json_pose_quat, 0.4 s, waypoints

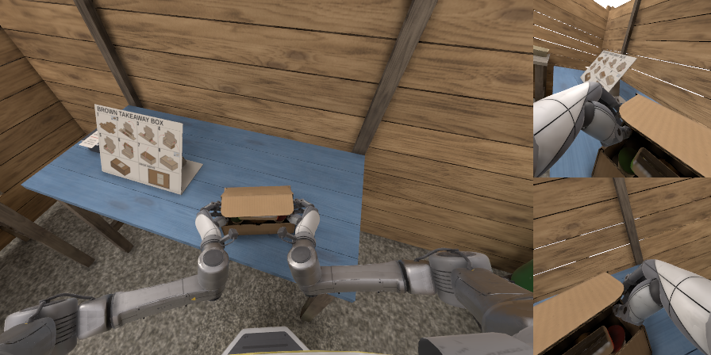R 536 -111 120, 75 37 -55, 56 -80 21, 9, tips 16 37 134, 25 67 137, 7 58 135, -11 55 131. L 538 125 120, 75 -37 -55, -56 -80 -21, 8, tips 17 -38 134, 26 -68 138, 6 -58 135, -12 -54 132. Base. Camera 130 -4 764, 65 -3 -76, -5 -100 0
{"right": {"position": [0.536, -0.111, 0.120], "rotation": [0.049, -0.825, -0.309, -0.470], "gripper": 0.009, "thumb": [0.016, 0.037, 0.134], "index": [0.025, 0.067, 0.137], "middle": [0.007, 0.058, 0.135], "ring": [-0.011, 0.055, 0.131]}, "left": {"position": [0.538, 0.125, 0.120], "rotation": [0.047, 0.825, -0.311, 0.470], "gripper": 0.008, "thumb": [0.017, -0.038, 0.134], "index": [0.026, -0.068, 0.138], "middle": [0.006, -0.058, 0.135], "ring": [-0.012, -0.054, 0.132]}, "base": [0.000, 0.000, 0.000]}

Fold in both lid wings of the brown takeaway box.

{"right": {"position": [0.536, -0.110, 0.120], "rotation": [0.050, -0.825, -0.312, -0.469], "gripper": 0.042, "thumb": [0.013, 0.020, 0.134], "index": [0.025, 0.083, 0.133], "middle": [0.007, 0.079, 0.135], "ring": [-0.011, 0.078, 0.131]}, "left": {"position": [0.539, 0.123, 0.119], "rotation": [0.049, 0.824, -0.315, 0.468], "gripper": 0.040, "thumb": [0.013, -0.021, 0.134], "index": [0.024, -0.083, 0.133], "middle": [0.006, -0.079, 0.135], "ring": [-0.012, -0.077, 0.132]}}
